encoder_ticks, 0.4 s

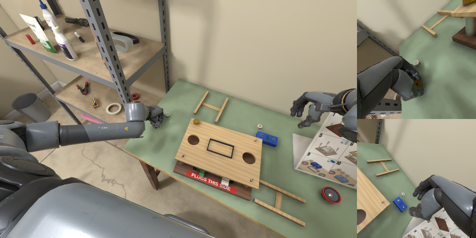R joints 46 90 -54 131 59 -55 52, 543 -238 1083, -2 -1 -100, 98 22 -2, 30, tips 17 24 123, 26 70 124, 6 70 125, -13 40 67. L joints 16 67 -55 107 17 -41 65, 526 281 838, 0 0 -100, -100 6 1, 20, tips 17 -25 124, 25 -61 125, 6 -61 125, -13 -40 67. Torso joints 747. Base. Camera 120 25 1493, 57 20 -80, 34 -94 0
2574,3066,1439,3533,2719,1426,2639,30,17,24,123,26,70,124,6,70,125,-13,40,67,2233,2806,1417,3269,2237,1584,2791,20,17,-25,124,25,-61,125,6,-61,125,-13,-40,67,747,0,0,2048

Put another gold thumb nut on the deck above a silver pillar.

2575,3069,1440,3533,2724,1426,2636,30,17,24,123,26,69,124,6,70,125,-13,40,66,2233,2810,1418,3274,2240,1581,2791,3,18,-43,119,24,-55,122,6,-54,121,-13,-40,62,747,0,0,2048
